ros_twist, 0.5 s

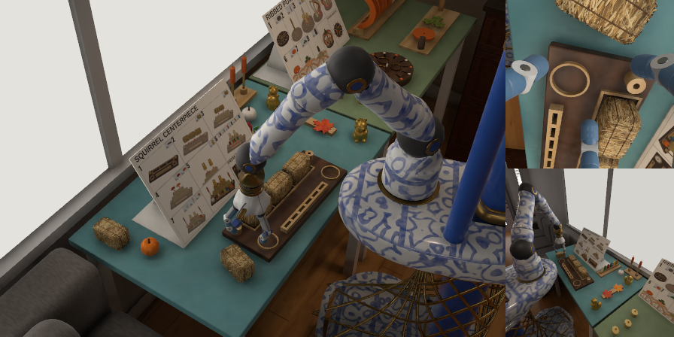R 434 180 110, 0 0 -100, 78 -63 0, 78, tips 0 -47 146, 41 23 146, -41 23 146. Base. Camera 163 1167 1320, 19 -69 -70, -97 -26 -1

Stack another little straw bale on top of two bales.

twist: {linear: {x: 0.023, y: 0.126, z: -0.065}, angular: {x: -0.01, y: 0.00, z: 0.06}}
gripper: {position: 0.078}
thumb: {thumb_x: 0.000, thumb_y: 0.000, thumb_z: 0.000}
index: {index_x: 0.000, index_y: 0.000, index_z: 0.000}
middle: {middle_x: 0.000, middle_y: 0.000, middle_z: 0.000}
cmd_vel: {linear: {x: 0.000, y: 0.000}, angular: {z: 0.000}}
